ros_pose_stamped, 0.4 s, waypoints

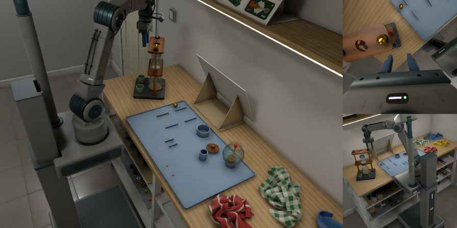R 483 288 387, 1 0 -100, -67 -74 -1, 39. Base. Camera -140 -964 1024, 43 65 -63, 86 -51 7
pose: {position: {x: 0.4832, y: 0.2883, z: 0.3873}, orientation: {x: -0.933, y: 0.361, z: -0.005, w: 0.001}}
gripper: {position: 0.0395}
base: {forward: 0.0000, left: 0.0000, turn_left: 0.000}

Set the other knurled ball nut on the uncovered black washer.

pose: {position: {x: 0.4787, y: 0.1788, z: 0.2774}, orientation: {x: -0.924, y: 0.372, z: -0.083, w: -0.033}}
